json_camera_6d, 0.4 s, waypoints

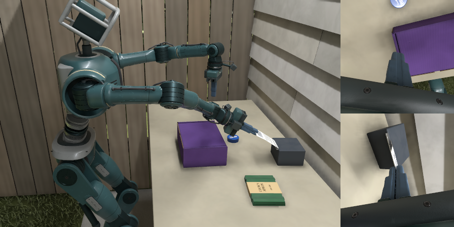R 360 77 1376, 90 42 13, 44 -82 -37, 0. L 205 -93 1523, 1 92 38, -37 36 -86, 0. Base. Camera 1547, -1 -92 -39
{"right": {"position": [0.360, 0.077, 1.376], "rotation": [0.046, -0.389, 0.920, 0.443, -0.817, -0.368], "gripper": 0.000}, "left": {"position": [0.205, -0.093, 1.523], "rotation": [0.928, 0.138, -0.347, -0.373, 0.359, -0.855], "gripper": 0.000}, "base": [0.000, 0.000, 0.000]}

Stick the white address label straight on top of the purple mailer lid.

{"right": {"position": [0.218, 0.055, 1.379], "rotation": [-0.013, -0.380, 0.925, 0.473, -0.817, -0.329], "gripper": 0.000}, "left": {"position": [0.204, -0.056, 1.479], "rotation": [0.688, 0.274, -0.672, -0.726, 0.274, -0.631], "gripper": 0.000}, "base": [0.000, 0.000, 0.000]}
